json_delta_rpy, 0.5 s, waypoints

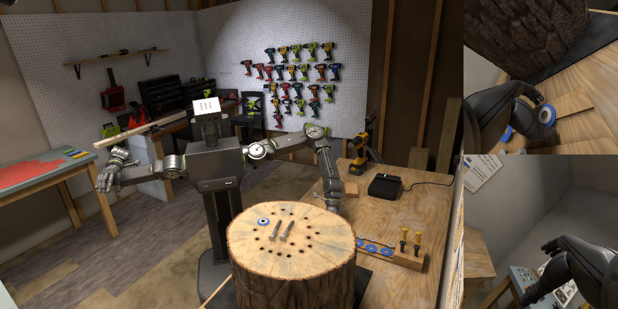R 420 -369 1100, 64 0 -77, 77 0 64, 81, tips 13 -10 103, 18 89 104, 3 90 105, -11 90 102, -24 88 86. L 369 460 730, 0 -1 -100, -92 39 0, 52, tips 13 -7 104, 20 -72 105, 5 -72 105, -8 -35 54, -18 -34 48. Base. Camera 1349 65 1566, -92 2 -38, 7 99 -12

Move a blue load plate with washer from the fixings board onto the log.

{"right": {"position": {"x": -0.2, "y": -0.1, "z": 0.0}, "thumb": {"thumb_x": -0.1, "thumb_y": 0.0, "thumb_z": 0.0}}, "left": {"position": {"x": 2.2, "y": 1.3, "z": -7.2}, "thumb": {"thumb_x": 0.1, "thumb_y": -0.1, "thumb_z": 0.0}, "index": {"index_x": 0.0, "index_y": 0.2, "index_z": 0.0}, "middle": {"middle_x": 0.0, "middle_y": 0.1, "middle_z": 0.0}, "ring": {"ring_x": 0.0, "ring_y": 1.0, "ring_z": 1.3}, "little": {"little_x": 0.1, "little_y": 0.0, "little_z": 0.5}}, "base": {"forward": 0.0, "left": 0.2, "turn_left": 0.0}}
